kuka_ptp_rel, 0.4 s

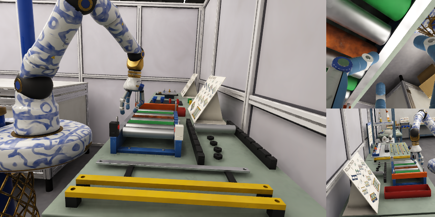R joints 27 36 78 118 -38 62 -111, 362 213 103, -5 0 -100, -100 -2 5, 74, tips 0 -11 146, 54 31 147, -53 31 147. Torso joints 519. Base. Camera 535 -666 286, -3 98 -19, 100 4 4

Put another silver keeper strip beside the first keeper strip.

PTP_REL {A1 -0.23, A2 0.15, A3 -0.30, A4 0.09, A5 -0.21, A6 -0.21, A7 0.13}
GRIP(73.6)
